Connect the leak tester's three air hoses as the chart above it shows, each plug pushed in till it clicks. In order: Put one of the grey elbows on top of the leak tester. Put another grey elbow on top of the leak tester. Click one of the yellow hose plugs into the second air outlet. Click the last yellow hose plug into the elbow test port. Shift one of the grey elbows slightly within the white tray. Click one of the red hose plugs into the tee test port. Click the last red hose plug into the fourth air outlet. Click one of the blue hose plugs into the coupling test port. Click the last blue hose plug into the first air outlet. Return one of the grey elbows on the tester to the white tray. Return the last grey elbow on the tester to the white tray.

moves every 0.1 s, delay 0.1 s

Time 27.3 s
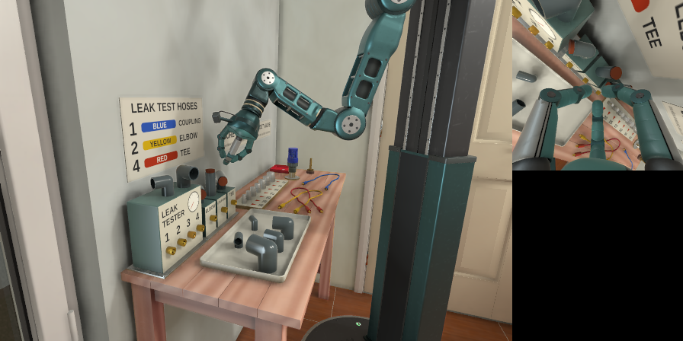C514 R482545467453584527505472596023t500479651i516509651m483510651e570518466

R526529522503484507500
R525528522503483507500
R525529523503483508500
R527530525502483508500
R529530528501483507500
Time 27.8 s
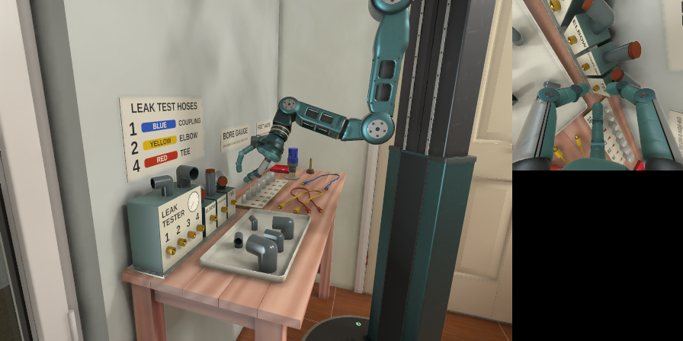C514 R495561479435575514480465592031t500476652i521512652m480512652e590521465

R530529530501483506500
R532529533501484504500
R533527535500486502500
R533525537500488501500
R534523538500490499500
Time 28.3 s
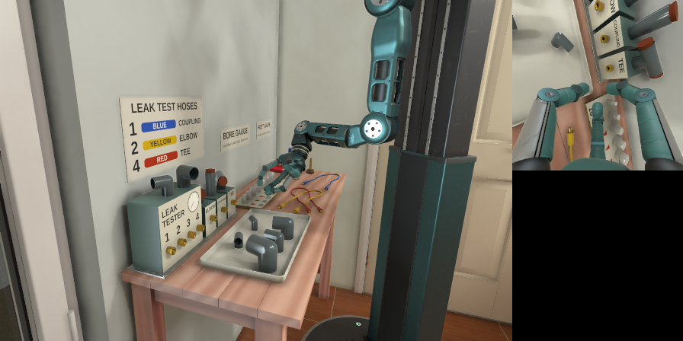C514 R512577495427567493457462582031t500476652i521512652m480512652e590521465

R534522538500491497500
R532519536501492497500
R529516533501494496500
R522512526501496496500
R515508518501497497500
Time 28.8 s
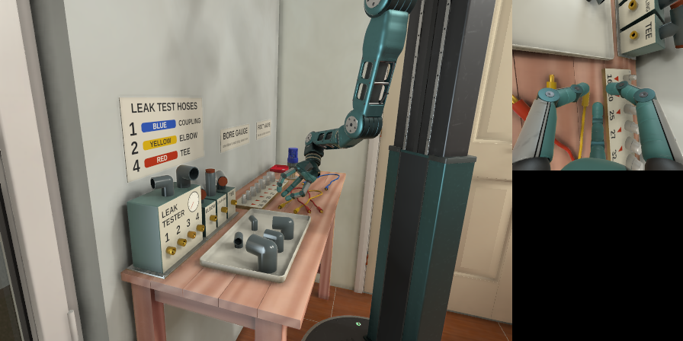C514 R530588514430569481444464575031t500476652i521512652m480512652e583519480

R507504510
hold
hold
hold
R498501499500497499500
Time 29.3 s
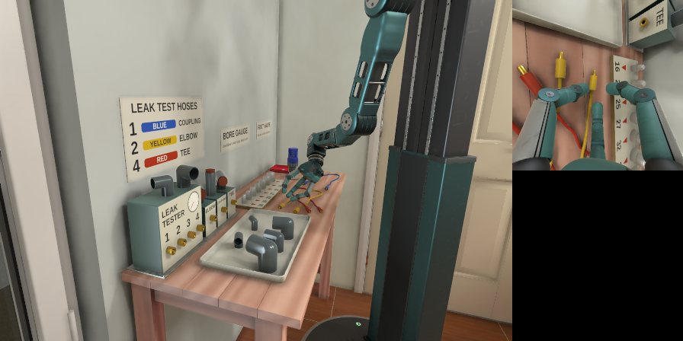C514 R534590519432570480442465573031t500476652i521512652m480512652e582518486

R495503500500494499500
R492505501500491500500
R490507501500488500500
R490508500501487500500
R490508500500488500500
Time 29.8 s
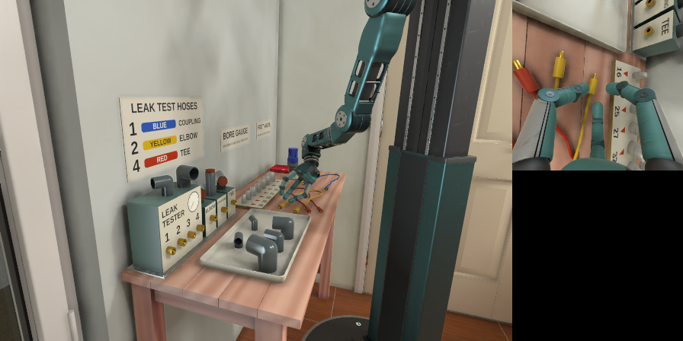C514 R531592519436571471432465564031t500476652i521512652m480512652e578516492

R491508499500491500500
R493507497500494500500
R496508496
R497508496501499500500t500503500i498499500m502499500
R498505497t500505500i496498500m503498500
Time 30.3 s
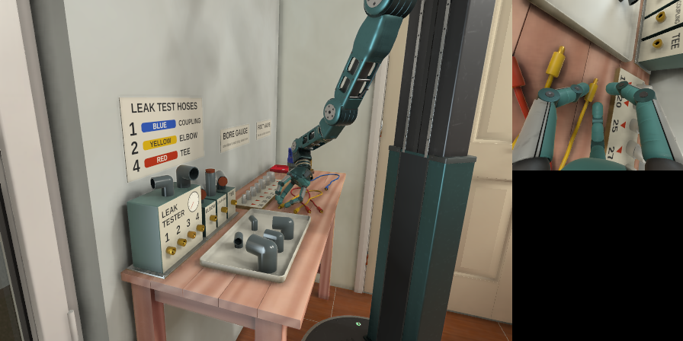C514 R527597517441571461423465554031t500476652i521512652m480512652e571511501

R499503499t500504500m504498500
R499502500500500500500t500504500i496498500m504498500
R499502501t500503500i496498500m503498500
R499503501t500498500i496498500m499501500
Rt500501499i497498498m503498498
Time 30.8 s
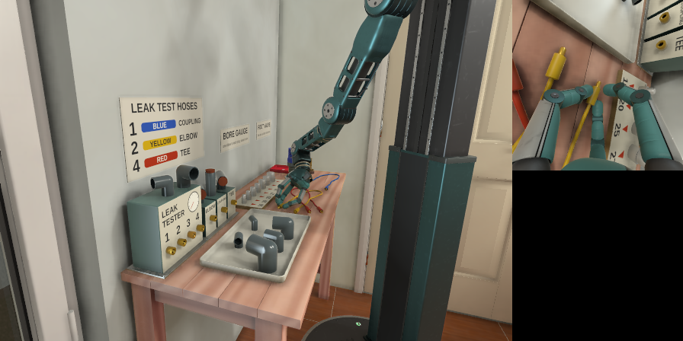C514 R527598516441571461423464553019t500483652i516509652m483510652e570510502

R499503500t500506498i493496496m509495496
R500503500t500510496i488493493m514492493
R500504500i490494494
Rt500509496m513492493
hold
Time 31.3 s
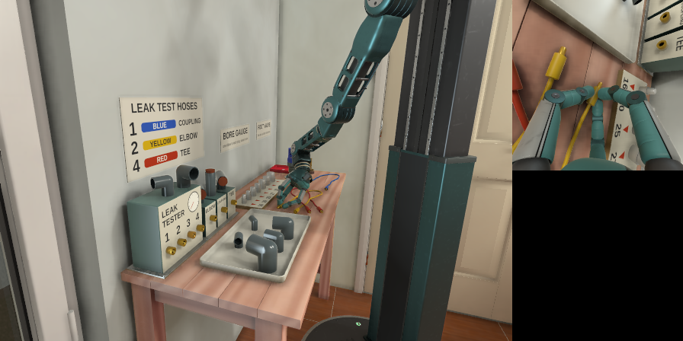C514 R527599516441570461423464553011t500485651i508505648m485509651e570509503

Ri494497497
hold
hold
R499497500501501499500
R499490500501503498500
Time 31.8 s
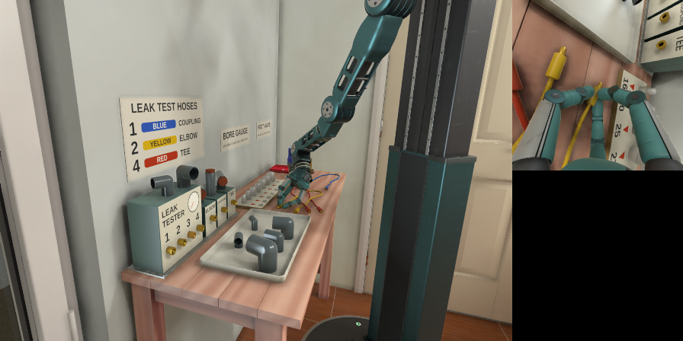C514 R527598517441570461423464553010t500485651i507504648m485508651e570509504

R499481500501507498500t500508496i499499499m510494495
R500476499501511499500t500507497i502501502m507495497
R501477498498512504500t500508496i501500501m509494496
R502481500496513510500t500510496i499499500m510493495
R501484501495513513500t500511495i496497498m512492494
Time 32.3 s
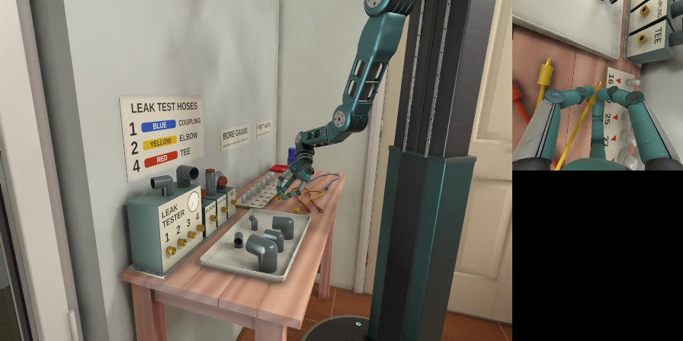C514 R526588517434569471433464565010t500484651i507504648m485508651e577516490

R500486501495512514500i496497498m512492494
R500487501496511515500i497497498m512491494
R501487500496512515500i498498498m512491493
R501487499497512514500t500507497i502501501m507494496
R500487499498512514500m507493496
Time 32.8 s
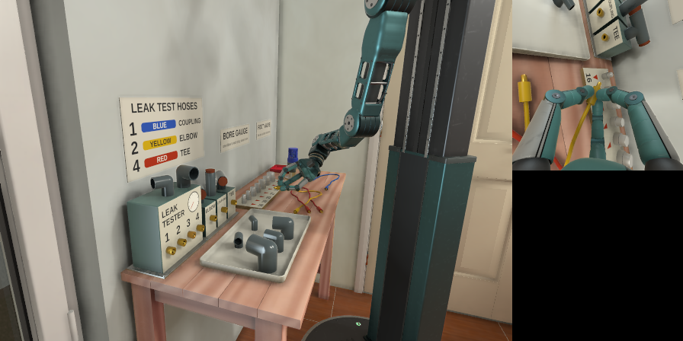C514 R526580517413547484462456581009t500485652i506503648m486508651e584519483

R500487500499512515500t500507496i502500501m507493496
R500487500499512515500i501500500m507493496
R500487499500512514500t500504498i504502502m503495498
R500487498501512514500i504501502m503495498
R500488498501512515500i502501501m504495498
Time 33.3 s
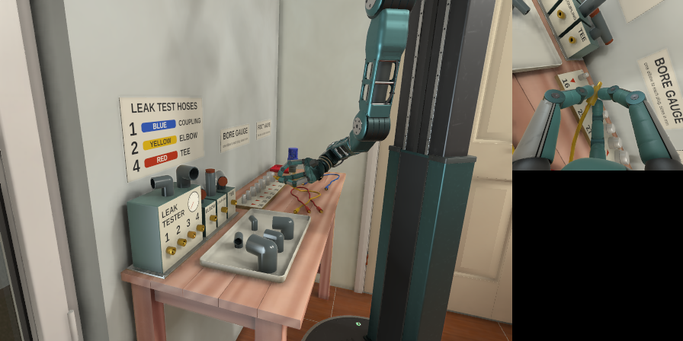C514 R525572518402521505494451587012t500484652i509505649m485509652e588520473

R500488499502512515500m504495498
R499488499502512514500m504495497
R499488498503512514500m504495497
R499486498504512514500m504495497
R499484499504511514500m504495498
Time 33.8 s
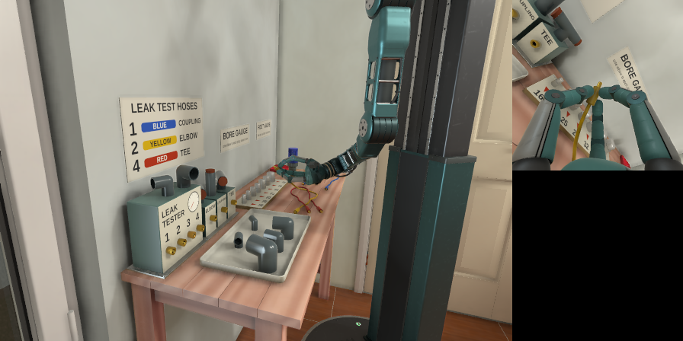C514 R525564518404493527527450582013t500484652i510506650m485509652e589521464

R499479499505511514500m504495498
R500473500506511514500m504495498
R502463501507509514500t500505498i499499499m505494497
R504454503507507514500i500500499m505495498
R505448504506505512500m505495498
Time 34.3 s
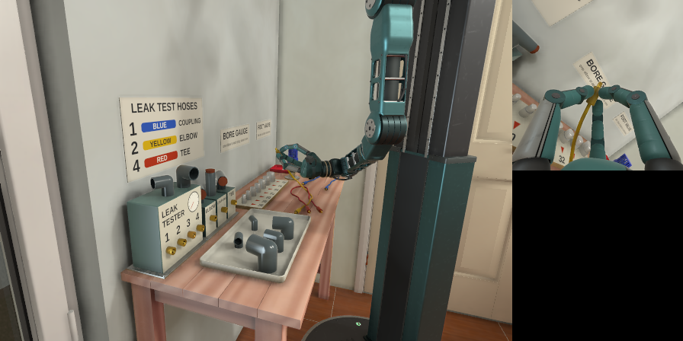C514 R526547519416466542554453569013t500485652i509505649m484509652e591520455

R506446504505502510500i499499500m506494497
R507446504504500508500t500506497i497498499m508492495
R507447505503499506500t500507496i496498498m509491494
R507446506503498505500t500508496i495497497m510491494
R508446507503497505500t500509495i495497497m511490493
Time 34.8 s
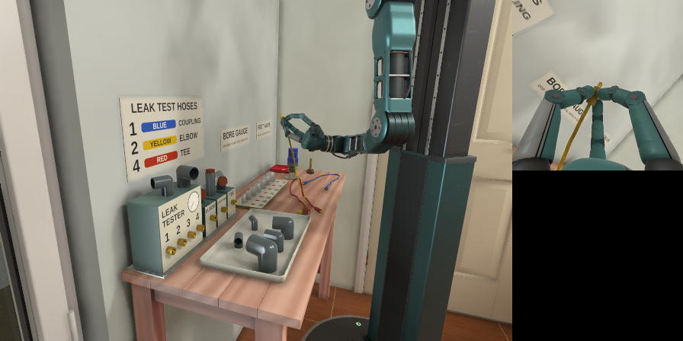C514 R529517521423450541563457565010t500485651i507504648m485509652e591519447

R508447507502497505500t500510495m511490493
R508447507502497505500i497498498m511490493
R509447508502496504500m511490493
R510446510502496503500m511490493
R510447512501496503500i498499499m511489493
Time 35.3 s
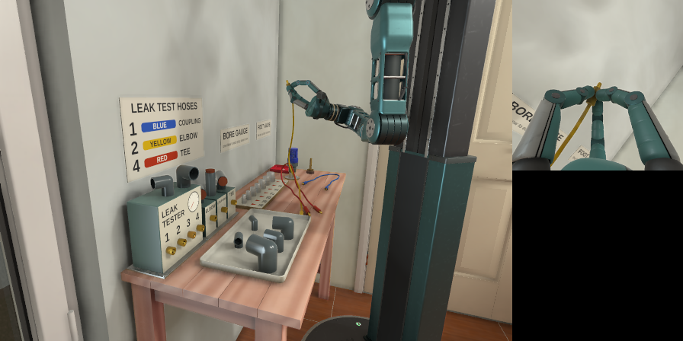C514 R534488525425444534561459567008t500485651i505503647m485508651e590519450

R510448513501495502500m511489493
R511448515501494501500m511489493
R512448516500493501500m511489493
R512448517499493500500m511489493
R513449518500493500500m510489493
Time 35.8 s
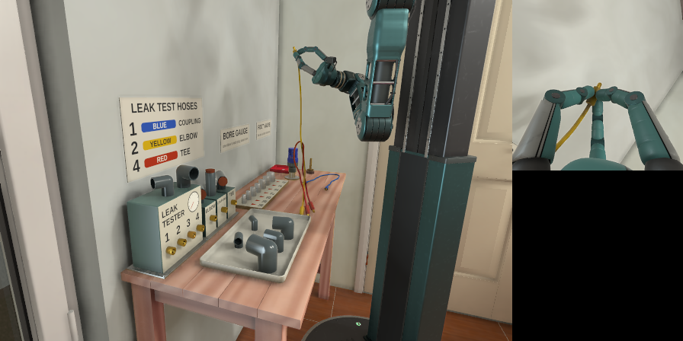C514 R540459533422442525554459573008t500485651i505503647m486508651e590520472

R513449519500493499500m510489493
R513450520499493498500m510489493
R512453519499493499500m510489493
R511458517500493499500m510489493
R508467512500495499500i499499499m510489493
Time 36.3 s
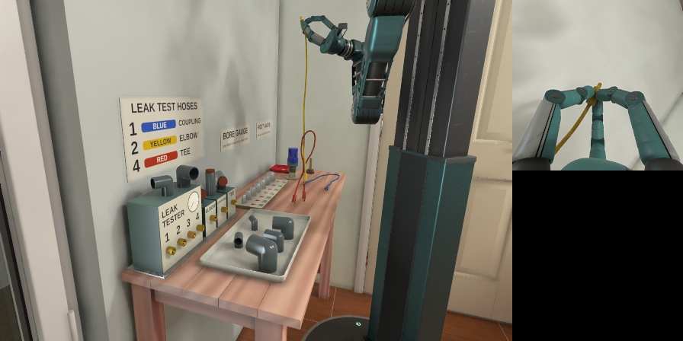C514 R547432543418445514542458581008t500485651i505503647m486508651e595510506

R505478507500497500500m510489494
R502489503m510489494
Rt499511495i499499500m510489494
Rm510488493
R500501500m511488493
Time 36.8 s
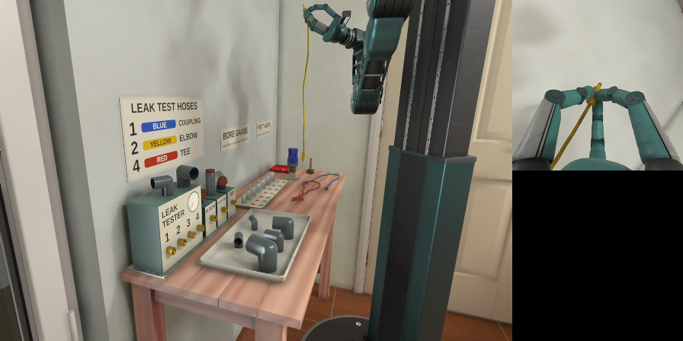C514 R549424545417446511538458582008t500485651i506503647m486508651e598503518

Rm511488493
Rm511488493
Rm510488493
Rt499511494m510488493
Rt499511494i500499500m510488493
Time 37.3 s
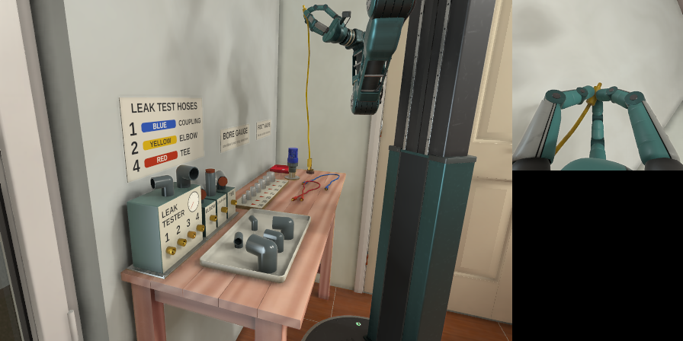C514 R549424546417445511539458582008t500485651i506503647m486508651e598503517

Rt499511494i500499500m510488493
Rt499511494i500499500m510488493
Ri500499500m510488493
Ri500499500m510488493
Ri500499500m510488493
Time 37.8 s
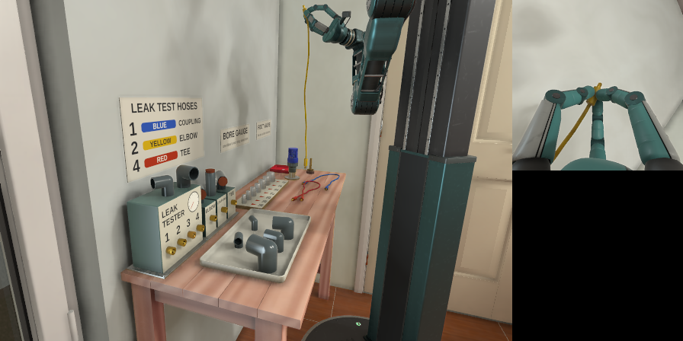C514 R549424546417445511539458582008t500486651i506503647m486508651e598503517

Ri500499500m510488493
Ri500499500m510488493
Rm510487493
Rt499511494m510487493
Rt499511494m510487493
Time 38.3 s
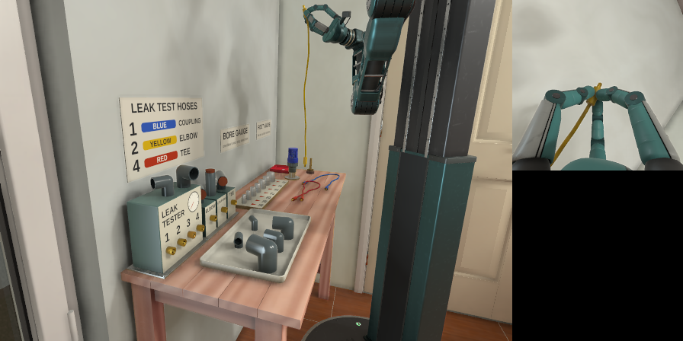C514 R549424546417445511539458582008t500486651i506503647m486508651e598503517

Rt499511494m510487493
Rt499511494i500499500m510487493
Rt499511494m510487493
Rt499511494i500499500m510487492
Rt499511494i500499500m510487492
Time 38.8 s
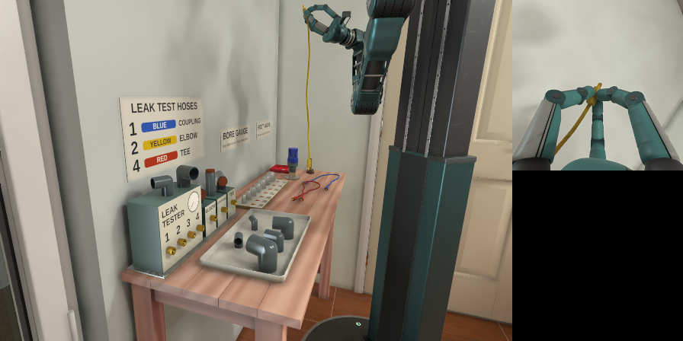C514 R549424546417445511539458582008t500486651i506503648m486508651e598503517

Rt499511494i500499500m510487492
Rt499511494m510487493
Rt499511494m510487493
Rt499511494m510487493
Rt499511494m510487493
